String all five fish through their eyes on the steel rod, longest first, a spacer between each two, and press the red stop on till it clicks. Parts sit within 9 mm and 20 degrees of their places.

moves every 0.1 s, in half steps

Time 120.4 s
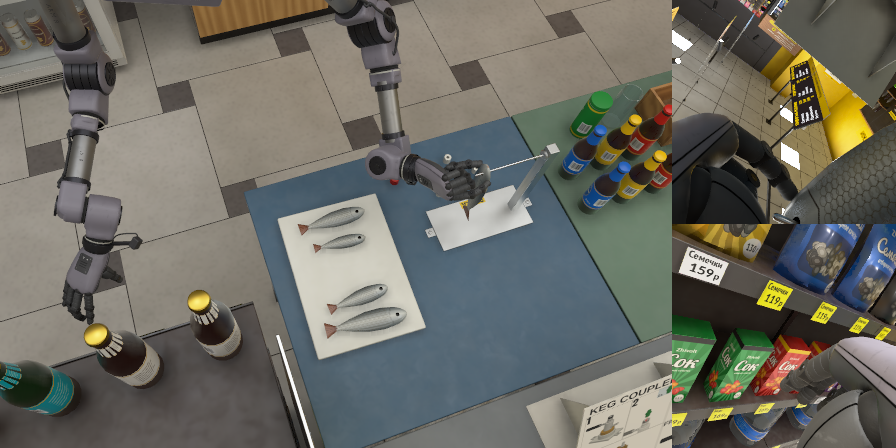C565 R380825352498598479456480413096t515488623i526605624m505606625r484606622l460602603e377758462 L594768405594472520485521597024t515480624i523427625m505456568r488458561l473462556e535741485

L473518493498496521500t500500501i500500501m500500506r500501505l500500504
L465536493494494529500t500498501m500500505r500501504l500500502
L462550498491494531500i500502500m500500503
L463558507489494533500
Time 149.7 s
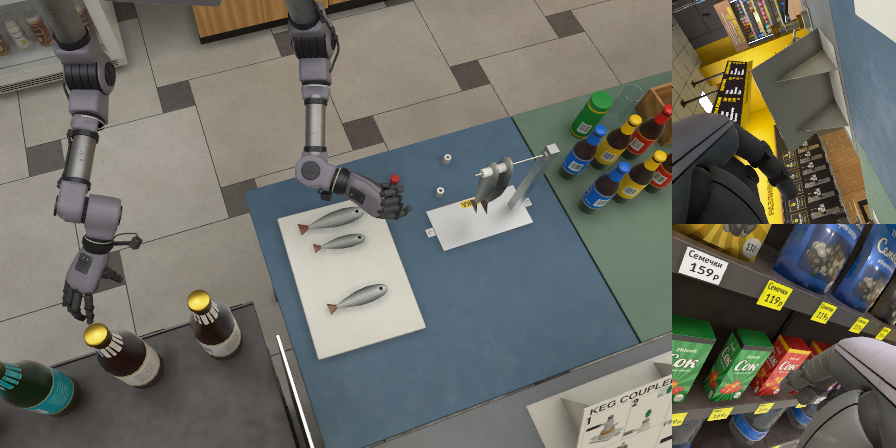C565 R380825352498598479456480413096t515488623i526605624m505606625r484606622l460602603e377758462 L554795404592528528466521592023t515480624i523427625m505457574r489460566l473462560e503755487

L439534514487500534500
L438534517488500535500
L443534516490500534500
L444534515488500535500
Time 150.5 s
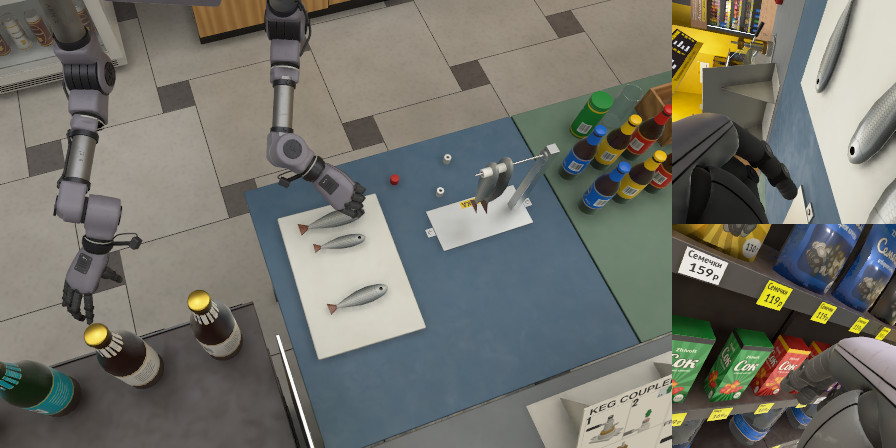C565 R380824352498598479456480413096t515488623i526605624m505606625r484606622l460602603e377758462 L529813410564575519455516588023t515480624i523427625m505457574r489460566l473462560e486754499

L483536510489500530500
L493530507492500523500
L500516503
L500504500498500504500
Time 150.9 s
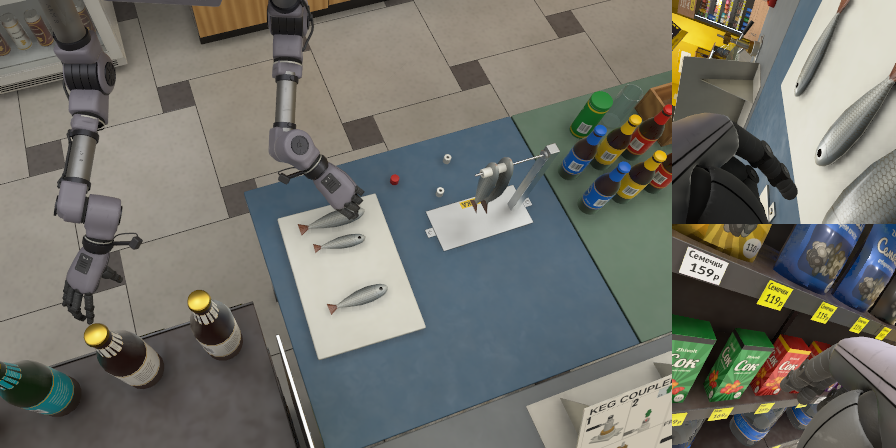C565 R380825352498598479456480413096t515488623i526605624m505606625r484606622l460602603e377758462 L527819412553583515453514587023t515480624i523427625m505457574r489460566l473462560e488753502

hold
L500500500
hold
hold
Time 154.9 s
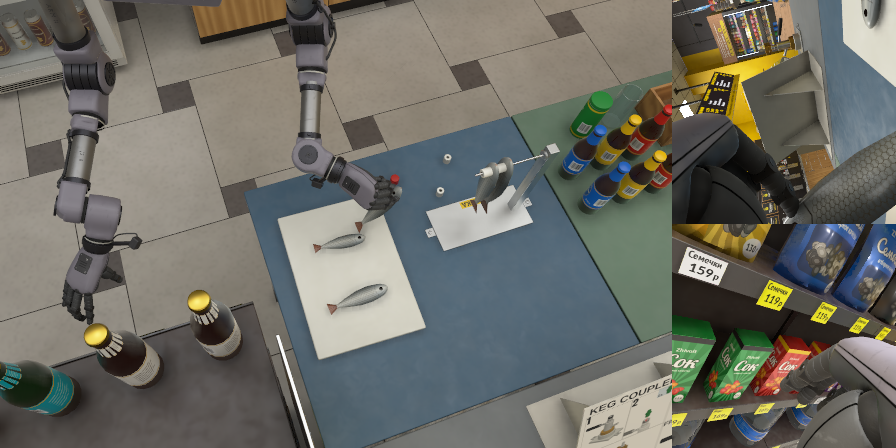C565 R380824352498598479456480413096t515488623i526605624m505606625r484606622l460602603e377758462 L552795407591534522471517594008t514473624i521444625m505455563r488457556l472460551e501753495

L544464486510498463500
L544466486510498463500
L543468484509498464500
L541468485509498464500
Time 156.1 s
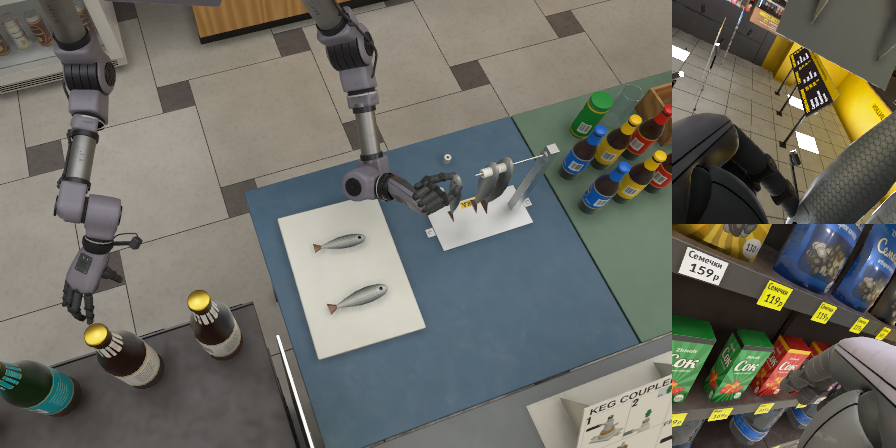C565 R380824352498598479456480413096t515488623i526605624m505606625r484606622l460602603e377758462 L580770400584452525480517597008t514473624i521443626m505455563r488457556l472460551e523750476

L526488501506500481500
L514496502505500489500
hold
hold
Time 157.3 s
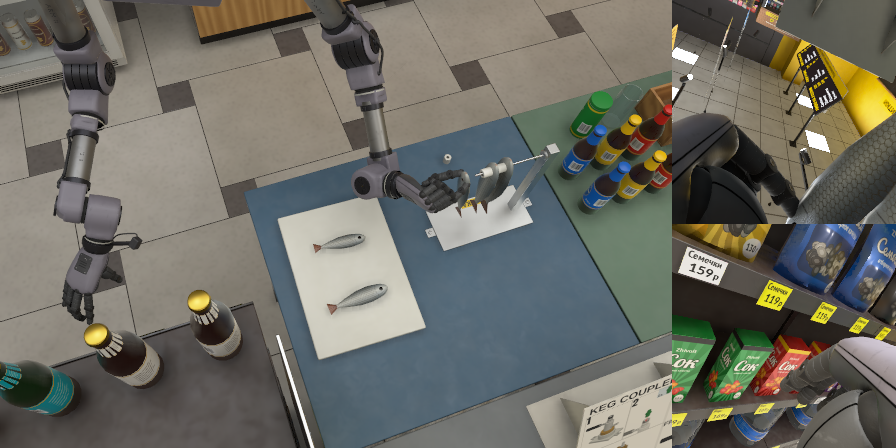C565 R380824352498598479456480413096t515488623i526605624m505606625r484606622l460602603e377758462 L584768400584451523483517597008t513472624i521444626m505455563r488457556l472460551e526748476

L508496504492506520500
L505496504493506517500
L505496504495504513500
L511498505497502507500
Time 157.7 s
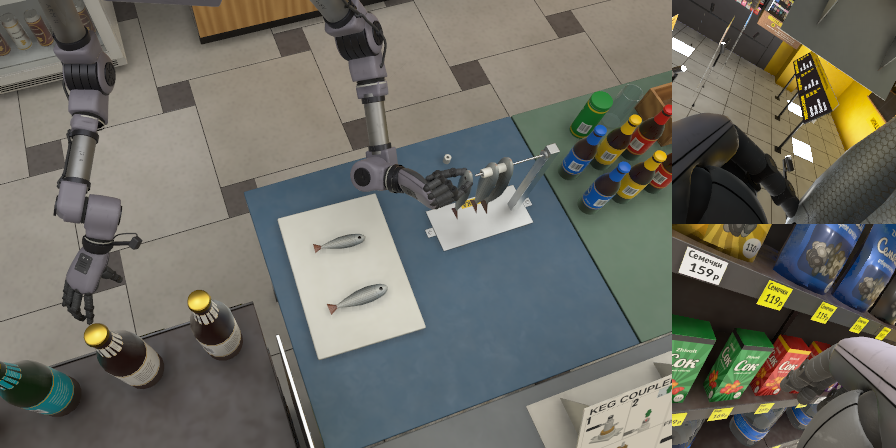C565 R380825352498598479456480412096t515488623i526605624m505606625r484606622l460602603e377758462 L585768401590462522484519597008t513472624i521444626m505455563r488457556l472460551e528746481

L516500506
L519500506
L516500506
L511500505
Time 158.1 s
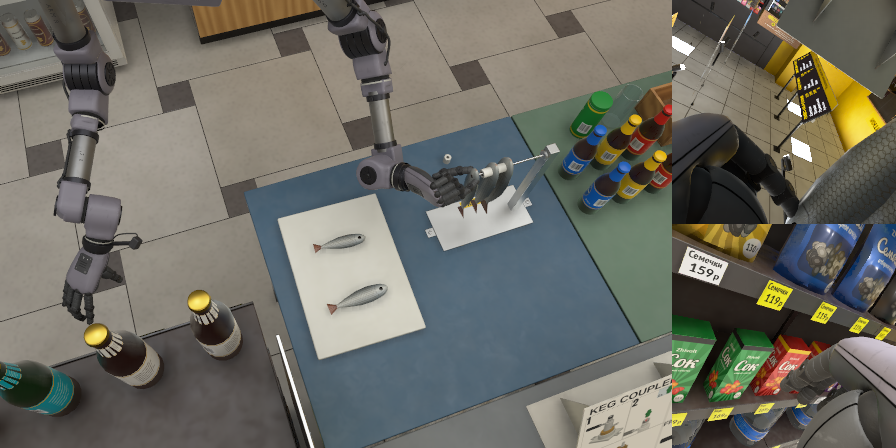C565 R380824352498598479456480413096t515488623i526605624m505606625r484606622l460602603e377758462 L589768402590462522484520597008t513472624i521444626m505455563r488457556l472460551e530745481

hold
hold
hold
hold
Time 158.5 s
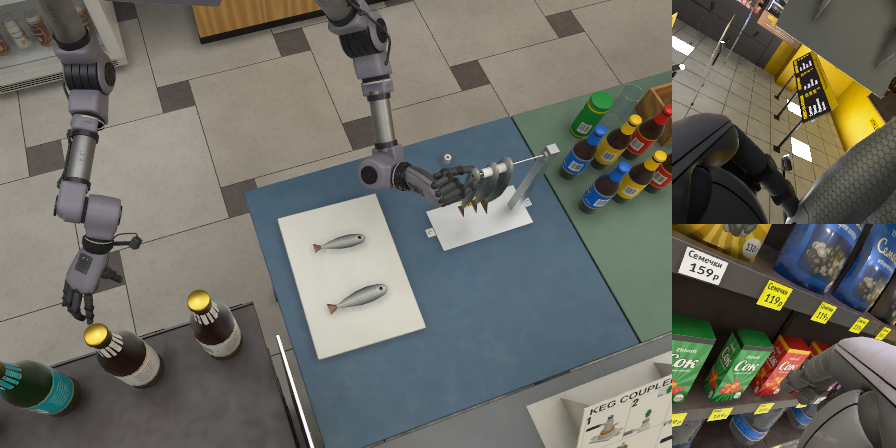C565 R380824352498598479456480413096t515488623i526605624m505606625r484606622l460602603e377758462 L589768403590462522484520597008t513472624i521444626m505455563r488457556l472460551e531745481

L510500503
L519500506
L525498507
L522500506t502492498i499509497
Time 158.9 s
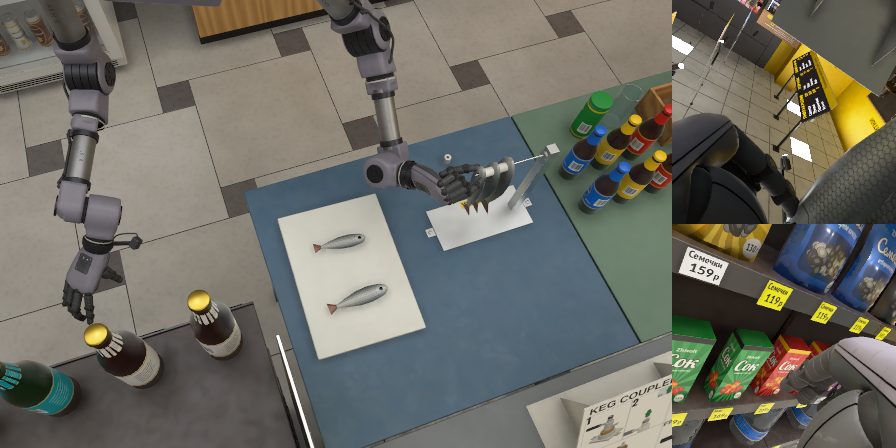C565 R380824352498598479456480413096t515488623i526605624m505606625r484606622l460602603e377758462 L593768404590462522484520597008t513472624i521444626m505455563r488457556l472460551e532744481

L513500505t501497499i500503499
L507500503t500501500i500499500
hold
Lt500501500i500499500
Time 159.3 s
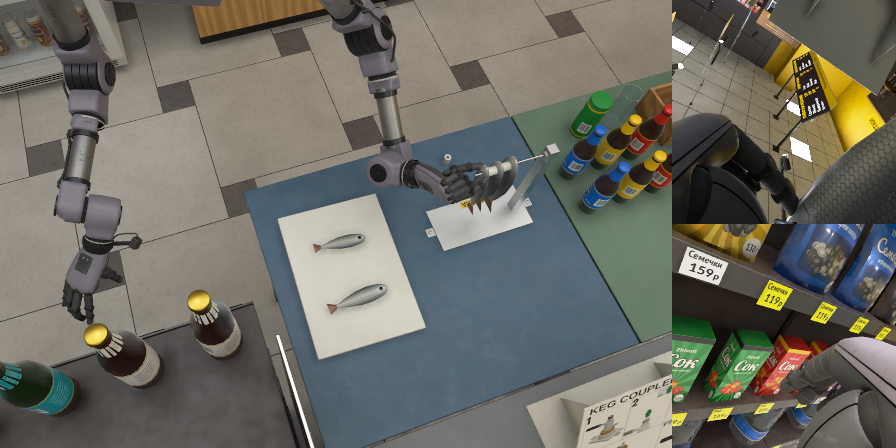C565 R380824352498598479456480413096t515488623i526605624m505606625r484606622l460602603e377758462 L594768404590462522484520597011t513474624i521442626m505455563r488457556l472460551e533743481

Lt500501500
Lt500503500i500497500
Lt501507500i501491499m500501503r500501503l500501502
Lt501509500i501487499m500502507r500502506l500501504
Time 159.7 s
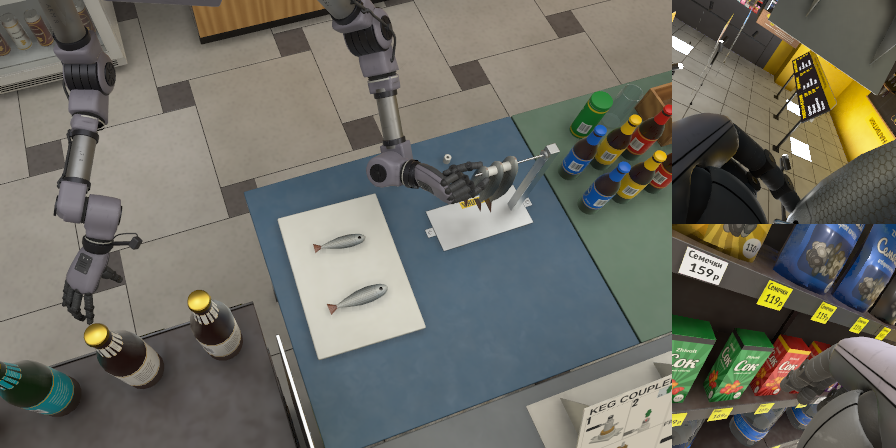C565 R380824352498598479456480413096t515488623i526605624m505606625r484606622l460602603e377758462 L594768404590462522484520597018t514479624i522436625m505456564r488458557l472460552e533743481

L497502500500500503500t501505500i501490500m500502507r500503507l500501505
L487506495497498512500t501501500m500501507r500501506l500501505
L477516492494496522500t501498500m500500505r500500504l500501504
L473528493491496529500t501497500r500500503l500501504
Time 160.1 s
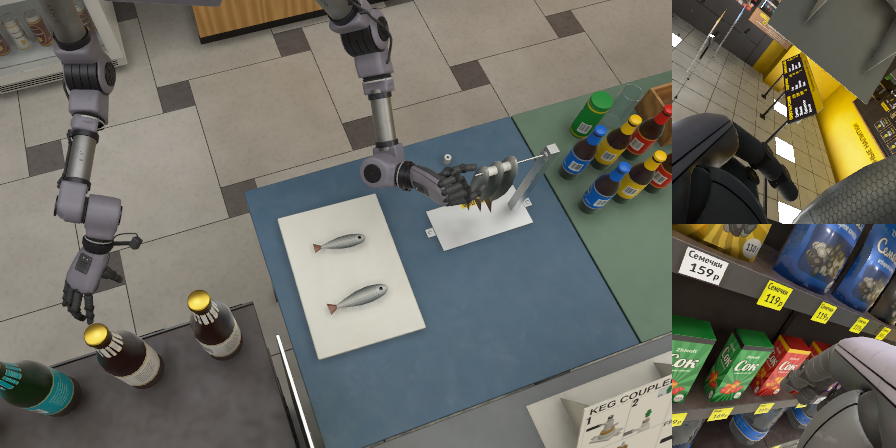C565 R380824352498598479456480413096t515488623i526605624m505606625r484606622l460602603e377758462 L591771403593473525480521596023t515481624i523429626m505457573r489460564l473462558e531744482

L471540501489494533500m500499502
L473550510487494534500
L472552520485492533500
L475550533483492532500
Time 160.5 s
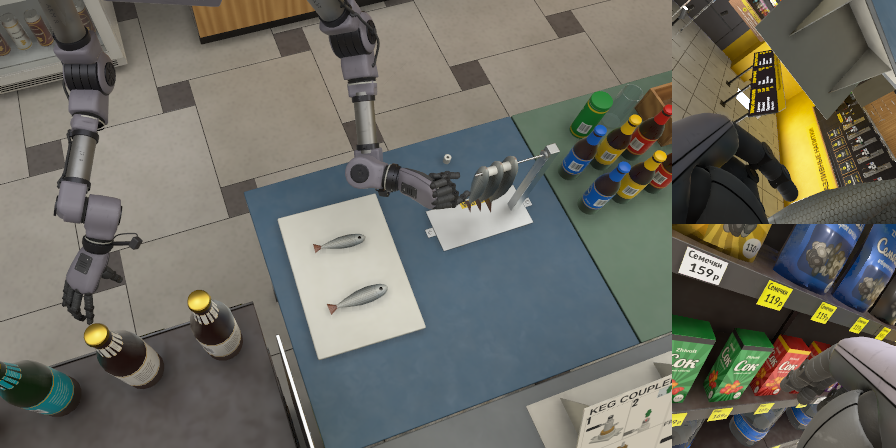C565 R380824352498598479456480413096t515488623i526605624m505606625r484606622l460602603e377758462 L585783407595501532469525592022t515479624i523429626m505456574r489460566l473462560e525748483

L475548545483492532500
L476546556483492532500
L479544564483490532500
L483540572483490532500
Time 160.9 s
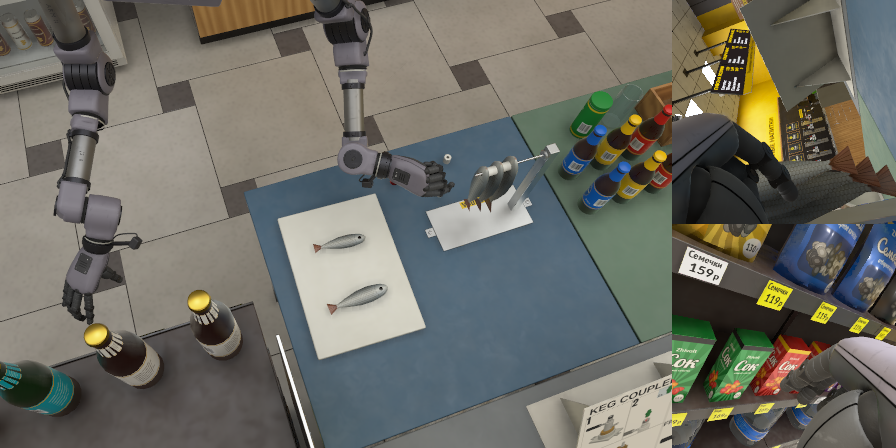C565 R380824352498598479456480412096t515488623i526605624m505606625r484606622l460602603e377758462 L580794419589527536457527586022t515479624i523429626m505456574r489460566l473462560e521747493

L489538574485490530500
L499536577485490530500
L506538577483488532500
L516540574483488532500
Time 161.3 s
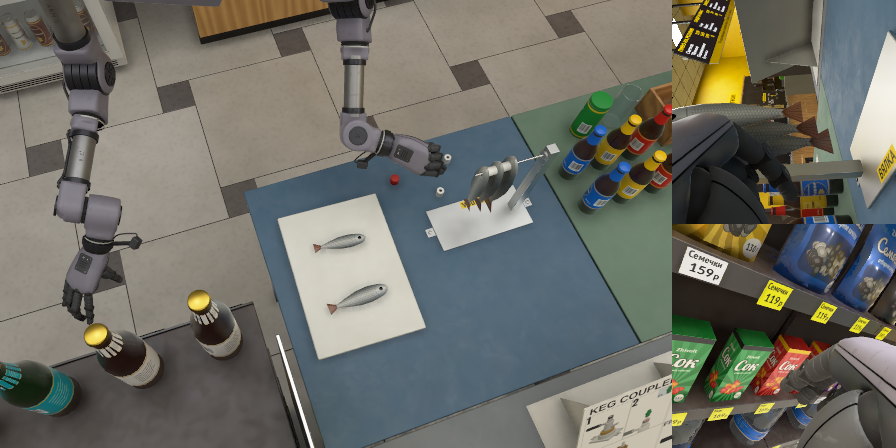C565 R380825352498598479456480412096t515488623i526605624m505606625r484606622l460602603e377758462 L580803436577552537444526579022t515479624i523429626m505456574r489460566l473462560e524741505

L526542567485490530500
L537544562485490533500
L543546553485488533500
L546548541483488532500
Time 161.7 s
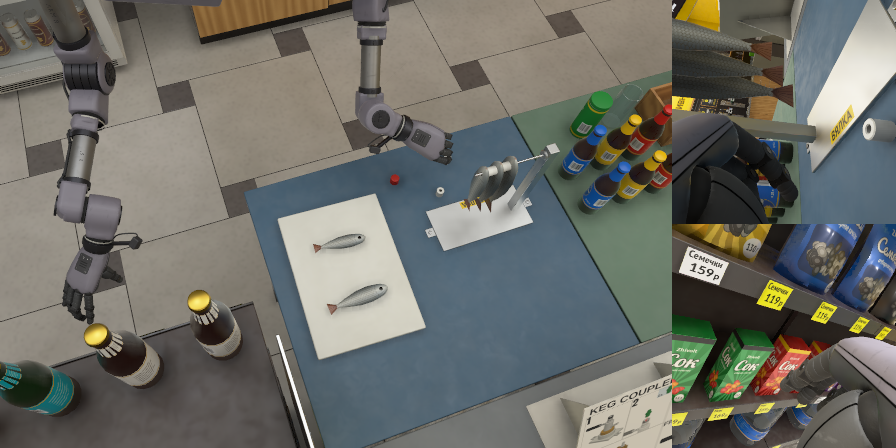C565 R380825352498598479456480412096t515488623i526605624m505606625r484606622l460602603e377758462 L587814449559573535432520571022t515479624i523429626m505456574r489460566l473462560e532731511

L541542530484490529500
L528532519488492524500
L517522510493494517500
hold
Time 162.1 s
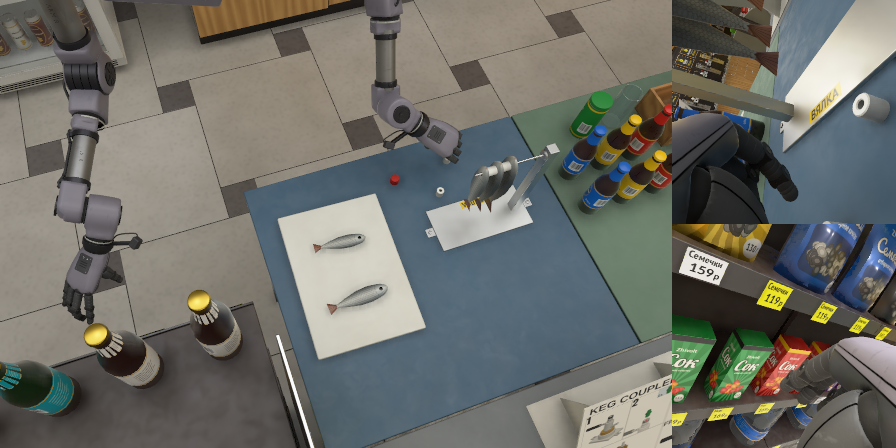C565 R380824352498598479456480413096t515488623i526605624m505606625r484606622l460602603e377758462 L592821453545584532426514566022t515479624i523429626m505456574r489460566l473462560e538727510

L502502499498500501500
hold
hold
L504524505501500502500t500498501i500503500
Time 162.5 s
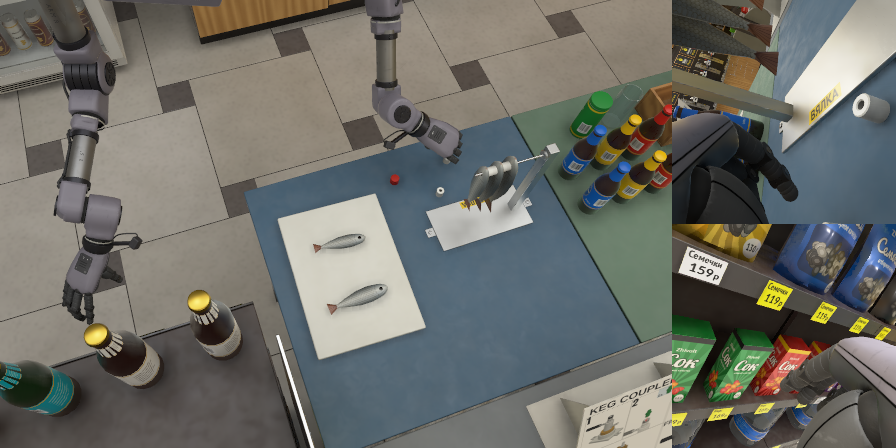C565 R380824352498598479456480413096t515488623i526605624m505606625r484606622l460602603e377758462 L592821453545584532426515566022t515479624i523429626m505456574r489460566l473462560e538727510

L507546510t500496501i500506500
L506546508t500496500
L506534505t500494500i500506500
L505520504t500494500i500506500
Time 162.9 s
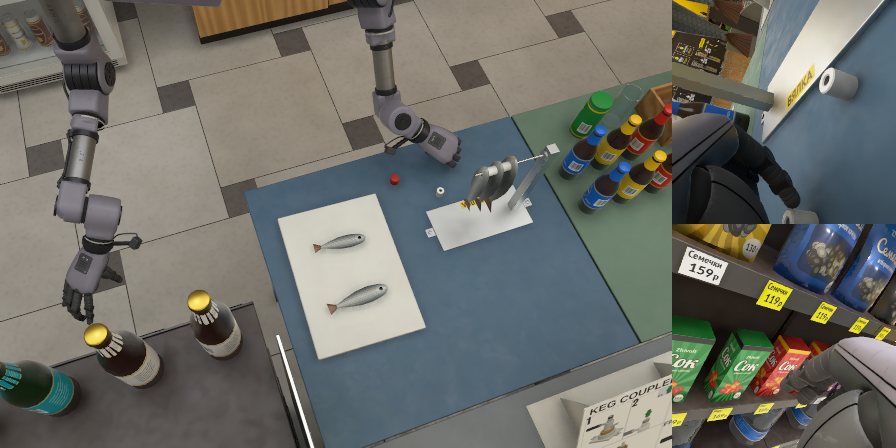C565 R380824352498598479456480413096t515488623i526605624m505606625r484606622l460602603e377758462 L594831454544584532426514566013t515474625i522435626m505456574r489460566l473462560e533733507

Lt500495500i500506500
Lt500495500i500506500
Lt500495500i500506500
Lt500498499i500503499
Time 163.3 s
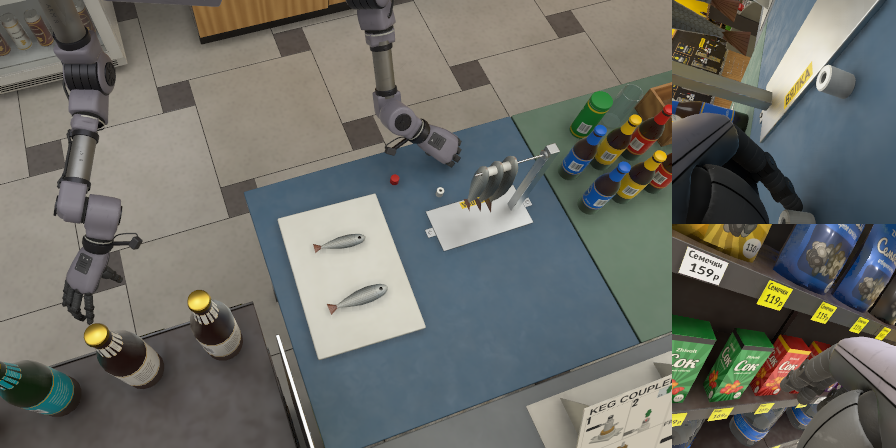C565 R380825352498598479456480413096t515488623i526605624m505606625r484606622l460602603e377758462 L594831454544584532426514566007t515470625i522440627m505456574r489460566l473462560e533734506

Lt501494498i500507497m500500499r500500499l500500499
Lt501489496i499510495m500500497r500500497l500500497
Lt502487496i499511495
L500498500502500499500i499511496m500500497r500500497
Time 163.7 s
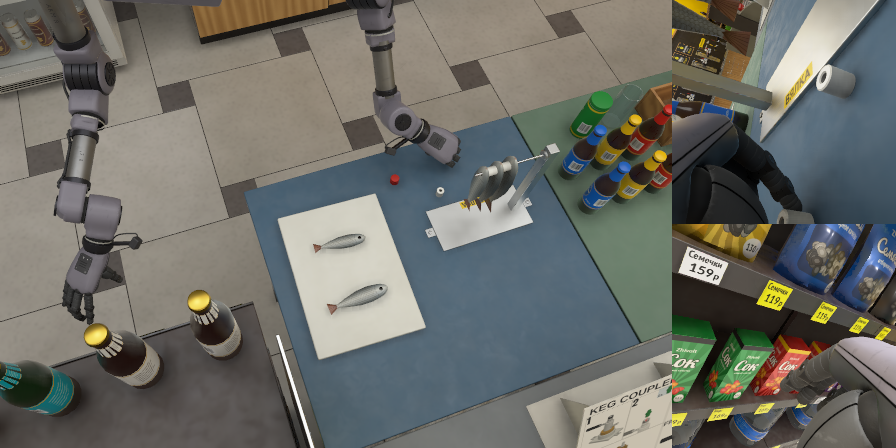C565 R380824352498598479456480413096t515488623i526605624m505606625r484606622l460602603e377758462 L594831454544584532426514566005t514469624i521441625m505456571r489460563l473462557e533734506

L498486497504502492500m500500497r500500497l500500498
L494474492508504484500m500500497l500500498
L490462483512506476500t503489497m500500497r500500497l500500498
L485454472515506470500m500500497r500499497l500500498
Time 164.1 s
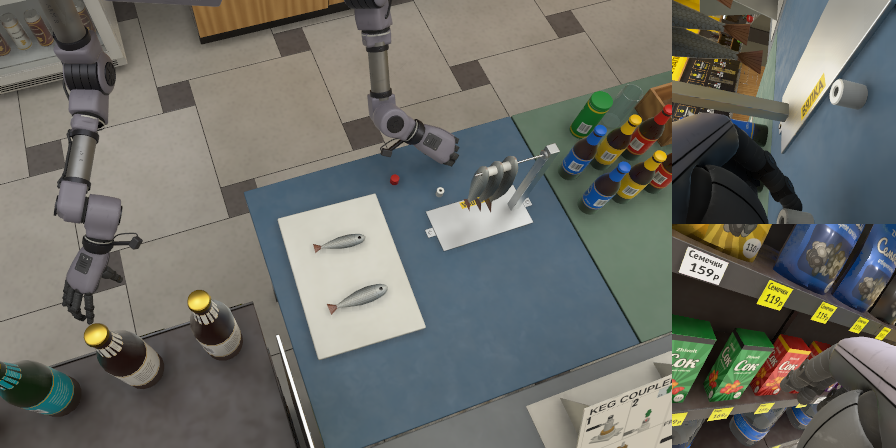C565 R380825352498598479456480413096t515488623i526605624m505606625r484606622l460602603e377758462 L593824452556574536431519569005t514469624i521441625m505456568r489460560l473462555e532734507

L480452462517506468500
L478452456517506466500m500500497r500499498l500499498
L478452452517506466500
L477452450517506466500
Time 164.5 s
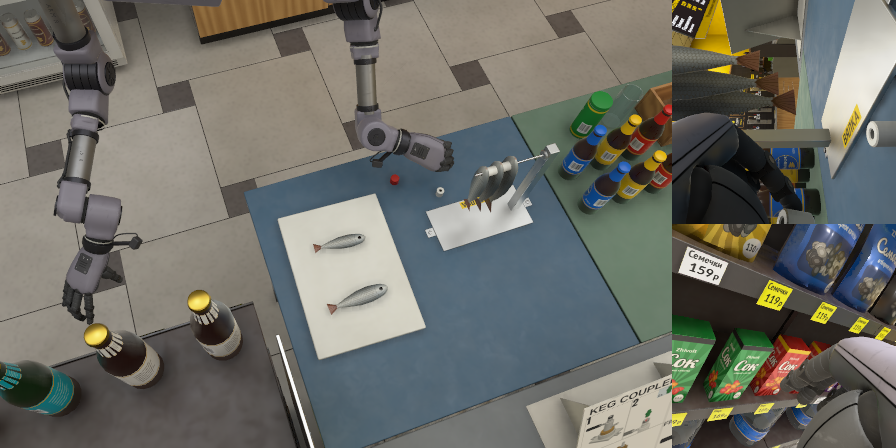C565 R380824352498598479456480413096t515488623i526605624m505606625r484606622l460602603e377758462 L589812442574553541439526575005t514469624i521441625m505456565r488459557l473461553e527740503

L477454448518506467500m500499498r500499499l500499498
L479454446520506466500
L478452445517506466500
L479452446517506466500
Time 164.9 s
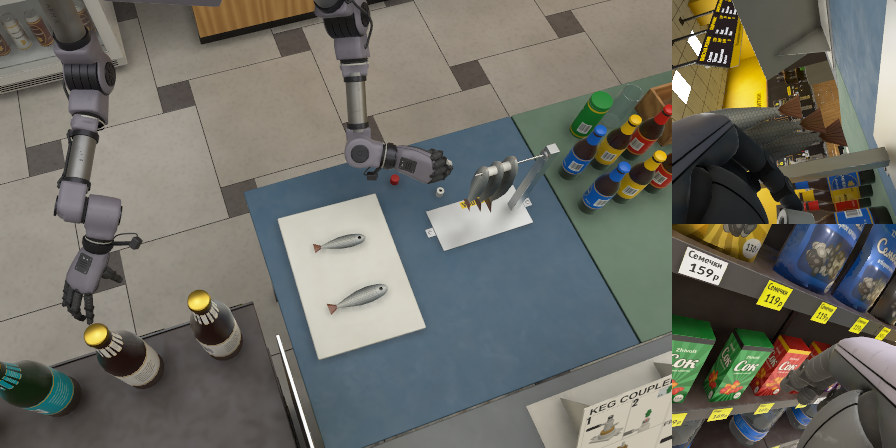C565 R380824352498598479456480413096t515488623i526605624m505606625r484606622l460602603e377758462 L584801431586527543450529582006t514469624i521441625m505455563r488458556l472460551e521746496

L482450444518506467500
L484448443518506467500
L485450444518504467500
L486448446520504466500
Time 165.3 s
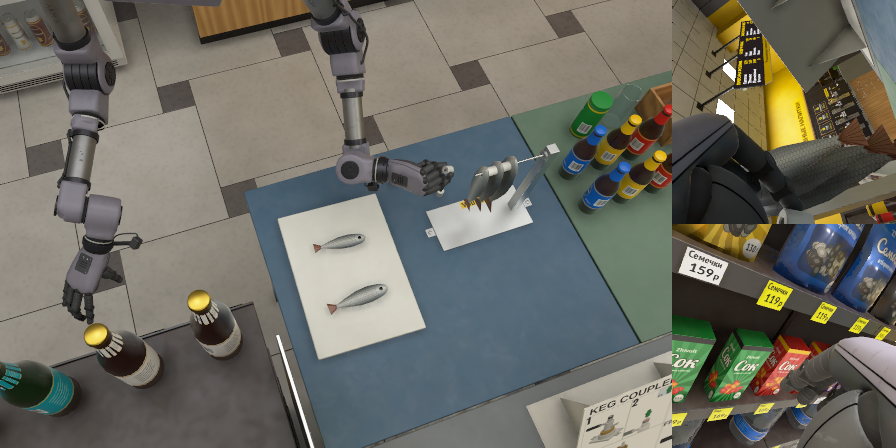C565 R380824352498598479456480413096t515488623i526605624m505606625r484606622l460602603e377758462 L581789418591498542460528587006t514469624i521441625m505455563r488458556l472460551e519750487

L489446444518506467500
L493446446518506467500
L495450449518506467500
L498454452518508467500
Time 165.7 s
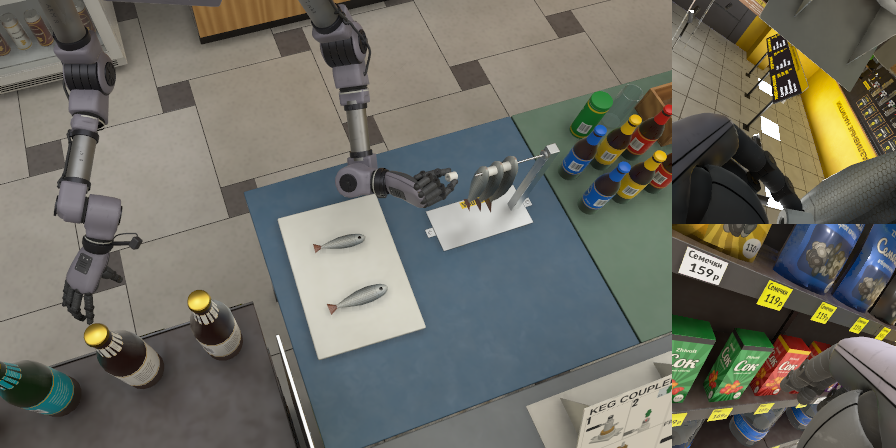C565 R380824352498598479456480413096t515488623i526605624m505606625r484606622l460602603e377758462 L579776406589470535471524593006t514469624i521441625m505455563r488458556l472460551e520751479

L505460462519508469500
L511466470518508470500
L514478482514506475500
L513490493512506482500
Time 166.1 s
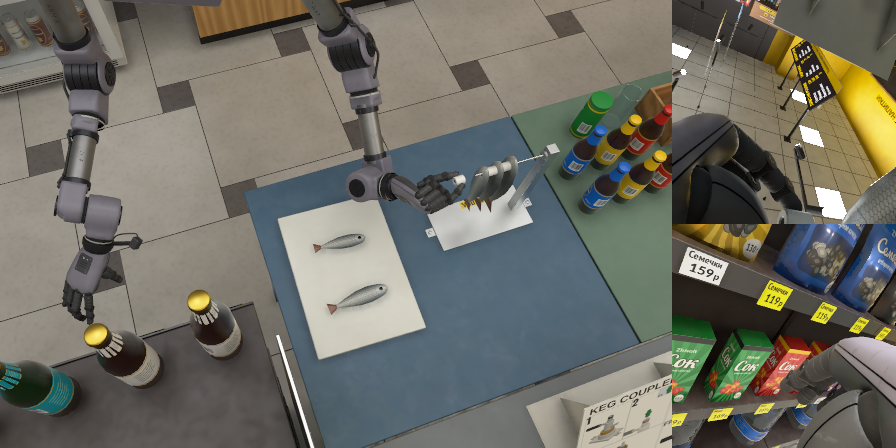C565 R380824352498598479456480413096t515488623i526605624m505606625r484606622l460602603e377758462 L581769401582449526480517596006t514469624i521441625m505455563r488458556l472460551e524750475

L507498500507504490500
hold
hold
L513500505497502500500
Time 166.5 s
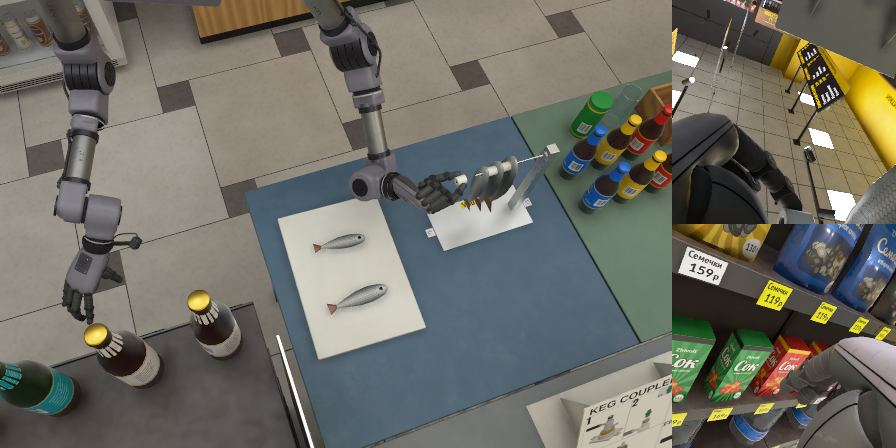C565 R380824352498598479456480413096t515488623i526605624m505606625r484606622l460602603e377758462 L582769401581446524482516597006t514469624i521441625m505455563r488458556l472460551e525749475

L524500510
L524500510500502500500
L520500508
L516500506
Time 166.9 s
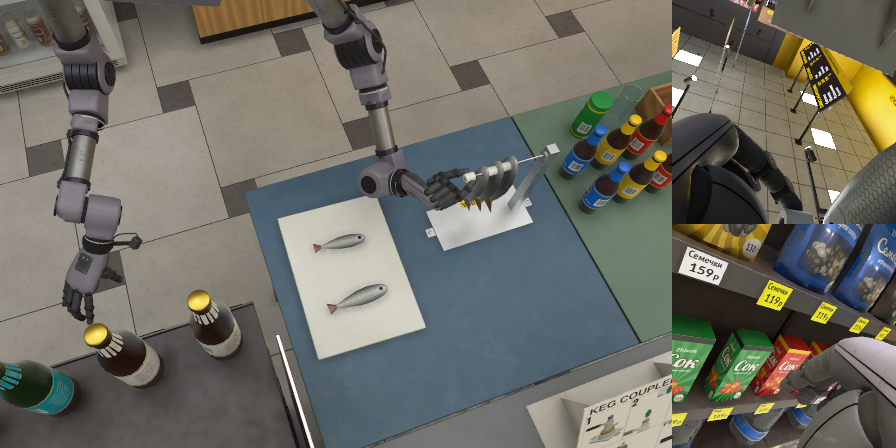C565 R380824352498598479456480413096t515488623i526605624m505606625r484606622l460602603e377758462 L587769403581446523483517597006t514469624i521441625m505455563r488458556l472460551e528747476

L518500504t504489497i499512496r500499499l500499500
L525500507
L530500511
L534500513
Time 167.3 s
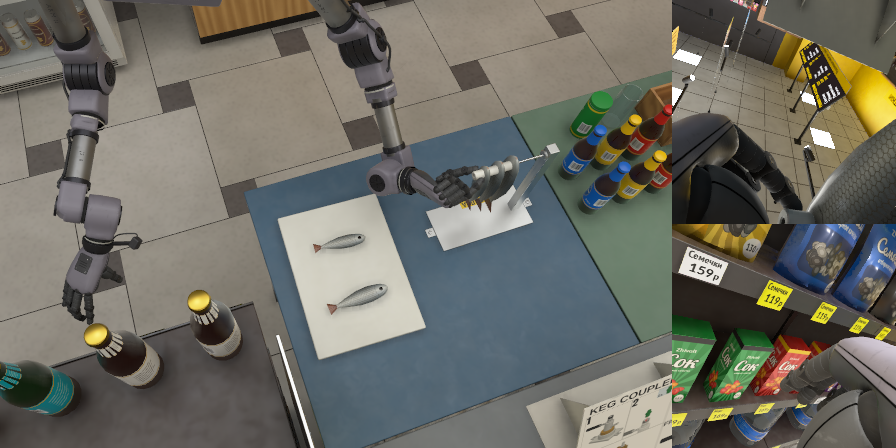C565 R380824352498598479456480413096t515488623i526605624m505606625r484606622l460602603e377758462 L592769404581446523483517597006t516469624i521441626m505455563r488457555l472460551e530746475

L533500511t502491498i499509497
L522500506t501497499i500503499
L510500503t500501500i500499500
hold
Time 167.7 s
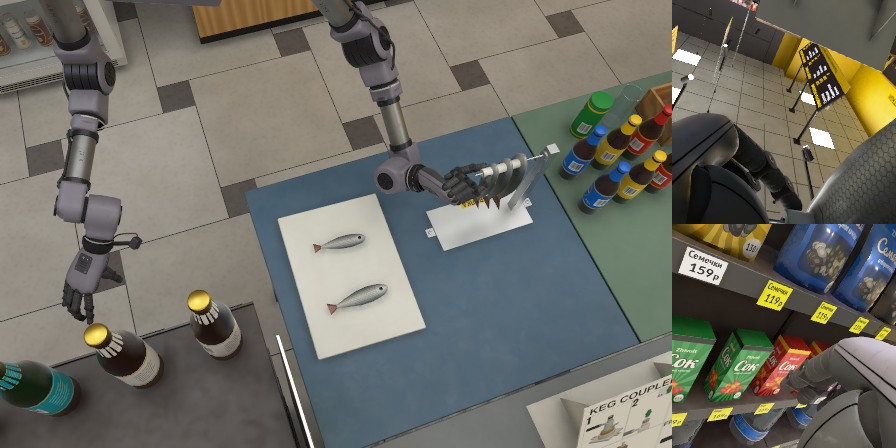C565 R380824352498598479456480413096t515488623i526605624m505606625r484606622l460602603e377758462 L596769406581446523483517597008t515470624i522440626m505455563r488457555l472459551e532745475

Lt500501500i500499500
Lt500501500
Lt500503500i500497500
Lt500506500i501492500m500501503r500501503l500501502
Lt500509500i501489500m500500506r500502506l501502505
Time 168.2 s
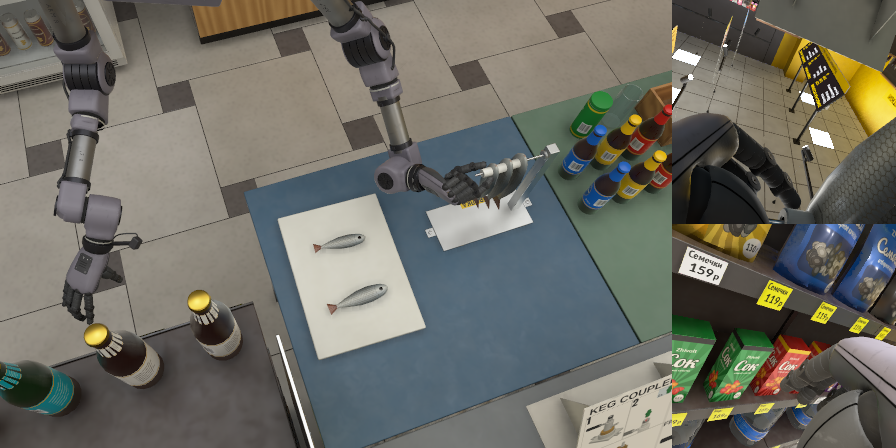C565 R380824352498598479456480413096t515488623i526605624m505606625r484606622l460602603e377758462 L596769406581446523483517597015t515475624i522434626m505456564r488458557l472460552e532745475

Lm500500506r500503507l501503505
Lt500504500m500500506r500502506l500502506
L497502500t500501500m500501505r500501505
L487506495496498508500m500501505l500500503
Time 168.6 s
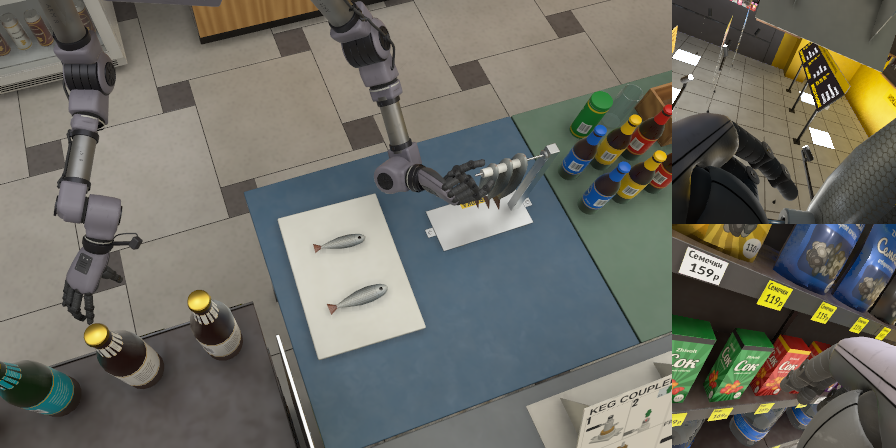C565 R380825352498598479456480413096t515488623i526605624m505606625r484606622l460602603e377758462 L596769406581447524483517597023t515480624i523428626m505456572r489460565l473463558e532745475

L473512490492496516500
L456522483488496524500
L445532478487496529500
L440540474485498533500
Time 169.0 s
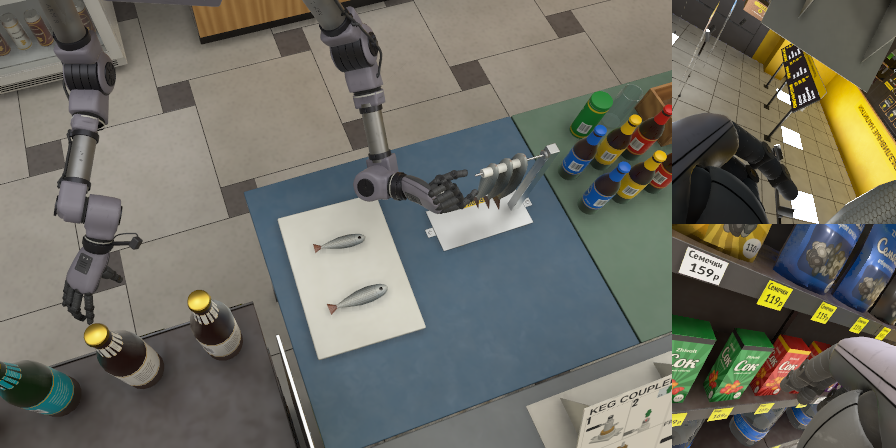C565 R380824352498598479456480413096t515488623i526605624m505606625r484606622l460602603e377758462 L586775402589466530476522595023t515480624i523428626m505457574r489460566l473463559e525749475

L439542470486498535500
L441542466487500534500
L444542464488500535500
L444540459488500535500
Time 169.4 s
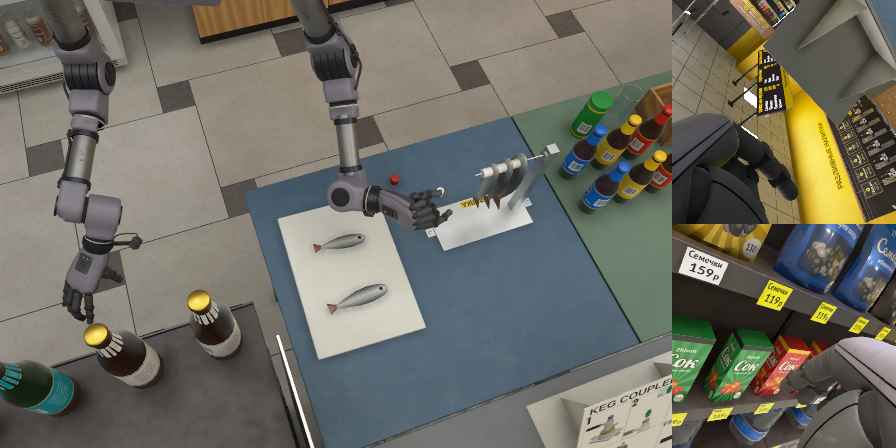C565 R380825352498598479456480413096t515488623i526605624m505606625r484606622l460602603e377758462 L575785396594490533470524592023t515480624i523428626m505457574r489460566l473463559e515754472

L444538456488502535500
L445536454487502537500
L449536453487502534500
L449534450487502534500
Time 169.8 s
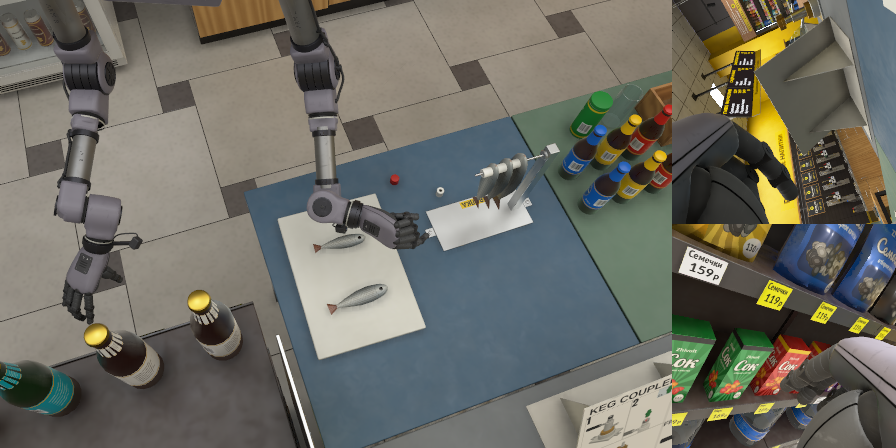C565 R380825352498598479456480413096t515488623i526605624m505606625r484606622l460602603e377758462 L562795384593521531464524590023t515480624i523428626m505457574r489460566l473463559e505757466

L451532449488500535500
L454530449488500535500
L453530448487502537500
L457530450487502537500
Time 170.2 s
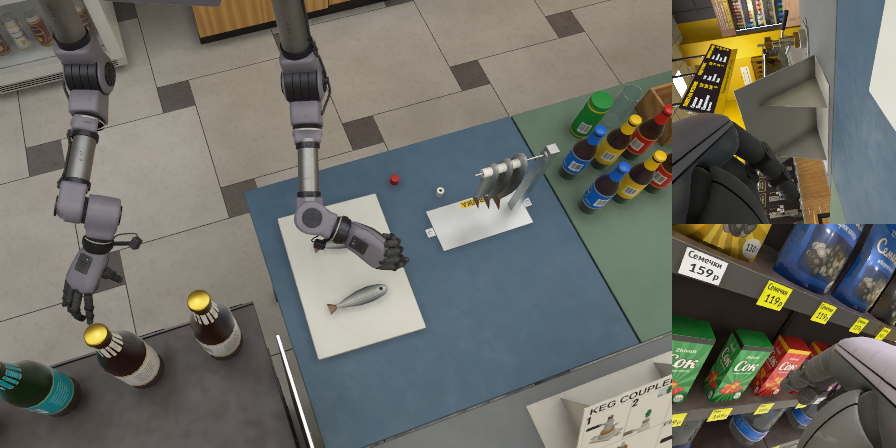C565 R380824352498598479456480413096t515488623i526605624m505606625r484606622l460602603e377758462 L551803373583548528458522588023t515480624i523428626m505457574r489460566l473463559e497758458

L458532449487500537500
L463532452488500535500
L467532457488500535500
L470534462488500535500
